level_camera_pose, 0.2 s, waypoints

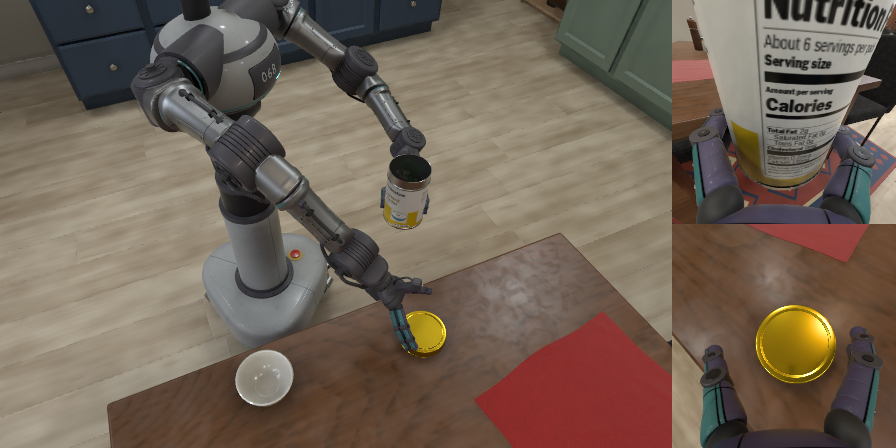R 132 706 403, 66 71 -26, -37 1 -93, 83, tips 0 -57 93, 8 56 93, -8 56 93. L 123 677 638, -14 7 -99, -99 0 14, 70, tips 0 40 96, 8 -42 97, -8 -41 97. Camera 743, -1 75 66, 100 2 0
R533676351566571474463501407083t500500500i500500500m500500500 L531669409486507401401500514070t500500500i500500500m500500500

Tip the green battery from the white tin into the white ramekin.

R525668360577562483475504403083t500499500i500499501m500500499 L531669410485507401401500515055t500455487i500540494m500543493
